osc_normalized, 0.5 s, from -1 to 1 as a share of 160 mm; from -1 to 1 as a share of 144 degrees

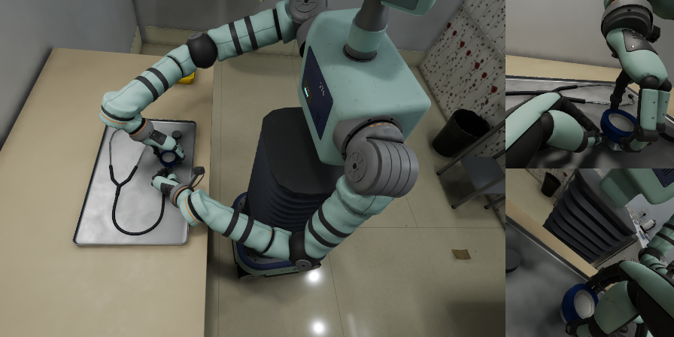R 469 -23 841, 0 0 -100, -94 34 0, 46, tips 13 10 104, 18 69 105, 4 69 105. L 474 13 821, -9 -83 -54, -99 11 0, 0, tips 13 -35 105, 14 -47 106, 5 -38 52. Base. Camera 396 480 1561, -20 -51 -83, -98 16 13

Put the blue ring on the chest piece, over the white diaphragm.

[-0.003, -0.006, -0.005, -0.002, -0.002, -0.415, 0.23, 0.003, -0.006, 0.003, 0.005, 0.013, 0.000, 0.000, 0.000, 0.000, -0.001, -0.003, 0.001, 0.000, 0.000, 0.000, 1.00, 0.000, 0.000, 0.000, 0.000, 0.000, 0.000, 0.000, 0.000, 0.000, 0.000, 0.000, 0.000]
